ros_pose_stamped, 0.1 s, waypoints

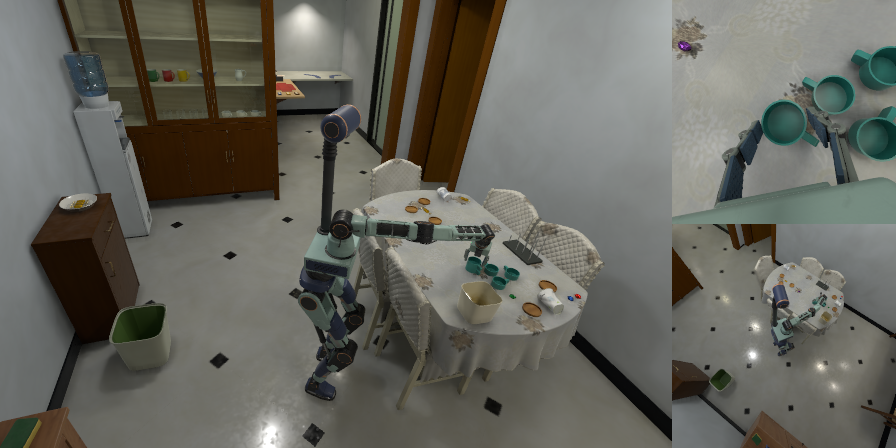R 719 337 842, 10 42 -90, 97 -23 0, 78. Base. Camera 269 -1331 2031, -17 82 -55, 97 24 6
pose: {position: {x: 0.7186, y: 0.3372, z: 0.8423}, orientation: {x: -0.765, y: -0.605, z: -0.173, w: 0.138}}
gripper: {position: 0.0783}
base: {forward: 0.0000, left: 0.0000, turn_left: 0.000}

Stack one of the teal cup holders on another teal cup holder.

pose: {position: {x: 0.7184, y: 0.3372, z: 0.8425}, orientation: {x: -0.765, y: -0.605, z: -0.169, w: 0.138}}
gripper: {position: 0.0816}
